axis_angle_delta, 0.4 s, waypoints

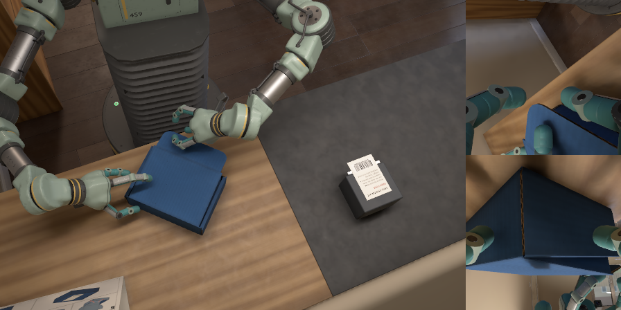R 570 -144 920, -8 80 -60, -85 25 46, 97, tips 0 -57 147, 49 29 147, -48 28 147. L 445 3 941, -42 -57 -71, -2 79 -62, 37, tips 0 26 147, 22 -13 147, -23 -13 147. Base. Camera 980 -70 2024, -36 16 -92, 26 96 6

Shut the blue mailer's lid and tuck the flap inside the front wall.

right position: 0.0 0.0 0.0; gripper: 9.7; index: 0.1 0.0 0.0; middle: 0.0 0.0 0.0
left position: 0.4 -0.9 -1.6; rotation: -0.45 -0.54 0.71 14.7; gripper: 3.8; thumb: 0.0 -0.1 -0.1; index: 0.0 0.0 0.0; middle: -0.1 0.0 0.0
base: 0.0 0.0 0.0
